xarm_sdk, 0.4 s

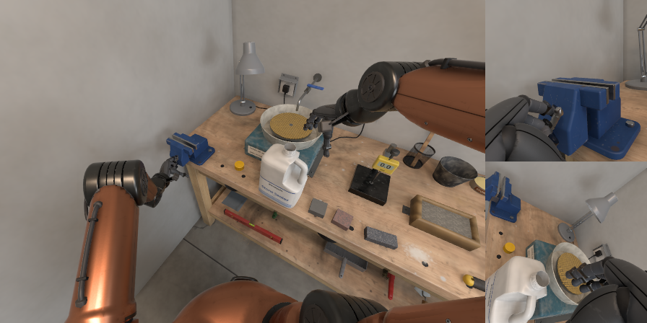R 383 -283 410, 0 0 -100, 100 0 0, 81, tips 13 -10 103, 18 89 104, 3 90 105, -11 90 102. L 676 103 82, 43 -66 -61, -90 -32 -29, 63, tips 13 11 103, 14 -93 102, 5 -37 62, -9 -34 55. Camera 57 -18 744, 65 -16 -74, -23 -97 0
right.set_servo_cartesian([383.4, -282.8, 410.0, -180.0, 0.0, 90.0])
right.set_gripper_position(850)
right.move_thumb(12.5, -10.3, 103.3)
right.move_index(17.8, 89.0, 104.3)
right.move_middle(3.3, 89.6, 105.3)
right.move_ring(-10.6, 89.9, 102.2)
left.set_servo_cartesian([675.6, 103.5, 81.5, -154.8, -47.3, -89.8])
left.set_gripper_position(664)
left.move_thumb(12.6, 10.7, 103.2)
left.move_index(13.9, -93.3, 102.1)
left.move_middle(5.1, -36.5, 62.3)
left.move_ring(-8.6, -33.8, 55.2)

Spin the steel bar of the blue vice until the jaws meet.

right.set_servo_cartesian([383.4, -283.1, 410.0, -180.0, 0.0, 90.0])
left.set_servo_cartesian([669.5, 98.1, 75.6, -154.8, -47.2, -89.8])
left.set_gripper_position(636)
left.move_thumb(12.6, 10.3, 103.3)
left.move_index(12.9, -88.7, 103.9)
left.move_middle(4.8, -36.1, 63.1)
left.move_ring(-8.6, -33.8, 55.1)
